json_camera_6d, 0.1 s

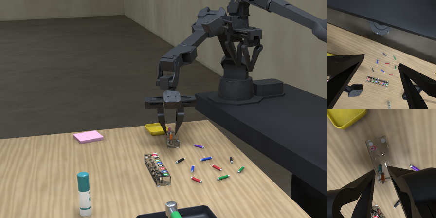R 22 68 1590, 3 96 27, 100 -4 5, 24. L 218 -119 1453, 6 97 25, 32 22 -92, 66. Camera 544, -3 -96 -27
{"right": {"position": [0.022, 0.068, 1.590], "rotation": [-0.056, -0.271, 0.961, 0.998, -0.044, 0.046], "gripper": 0.024}, "left": {"position": [0.218, -0.119, 1.453], "rotation": [0.944, -0.132, 0.301, 0.324, 0.219, -0.920], "gripper": 0.066}}

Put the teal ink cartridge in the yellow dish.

{"right": {"position": [0.022, 0.069, 1.590], "rotation": [-0.055, -0.271, 0.961, 0.998, -0.043, 0.045], "gripper": 0.006}, "left": {"position": [0.218, -0.119, 1.453], "rotation": [0.945, -0.131, 0.301, 0.324, 0.218, -0.921], "gripper": 0.066}}
